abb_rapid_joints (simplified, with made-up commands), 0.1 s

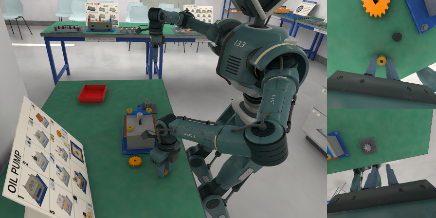R joints 100 64 -85 116 -80 101 -127, 391 -277 260, 0 0 -100, 0 -100 0, 26. L joints 71 57 -96 107 73 -72 3, 412 261 16, 0 0 -100, -76 -65 0, 24. Torso joints 385. Base. Camera 526 830 638, -15 -84 -52, -99 14 4
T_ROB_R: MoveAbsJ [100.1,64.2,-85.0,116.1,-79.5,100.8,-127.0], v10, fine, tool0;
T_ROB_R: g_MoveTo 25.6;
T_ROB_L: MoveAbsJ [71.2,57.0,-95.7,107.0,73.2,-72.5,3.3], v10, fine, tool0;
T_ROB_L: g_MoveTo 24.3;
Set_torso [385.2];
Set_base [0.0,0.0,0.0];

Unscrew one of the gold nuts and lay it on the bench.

T_ROB_R: MoveAbsJ [100.2,64.3,-85.0,116.1,-79.5,100.9,-127.0], v10, fine, tool0;
T_ROB_L: MoveAbsJ [71.0,57.1,-95.8,107.1,73.0,-72.3,3.4], v30, fine, tool0;
T_ROB_L: g_MoveTo 39.0;
Set_base [-0.1,-0.1,0.0];
